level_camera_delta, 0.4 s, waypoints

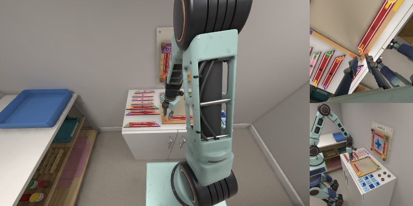R 83 630 410, 0 100 0, 74 0 -67, 28. Base. Camera 1509, 0 77 64, 100 0 0

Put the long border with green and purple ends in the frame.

R388504482499559500500 B500500500
